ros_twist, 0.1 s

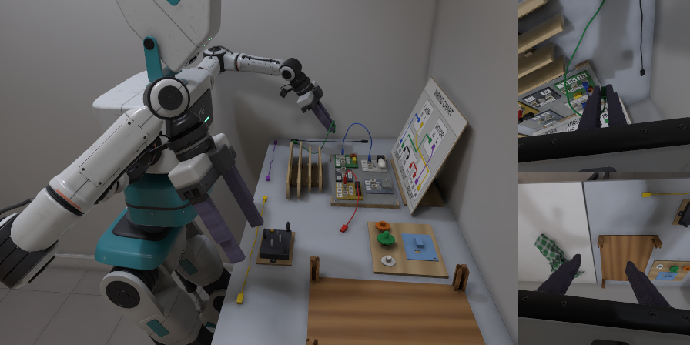R 344 -395 277, 43 -6 -90, 13 99 0, 89. L 460 490 119, 55 8 -83, 14 97 18, 12. Base. Camera 489 -945 699, -18 86 -47, 98 18 -5

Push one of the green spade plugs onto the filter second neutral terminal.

right_twist: {linear: {x: 0.000, y: 0.000, z: 0.000}, angular: {x: 0.00, y: 0.00, z: 0.00}}
right_gripper: {position: 0.089}
left_twist: {linear: {x: -0.016, y: -0.087, z: 0.002}, angular: {x: -0.43, y: -0.03, z: 0.45}}
left_gripper: {position: 0.000}
cmd_vel: {linear: {x: 0.000, y: 0.000}, angular: {z: 0.00}}
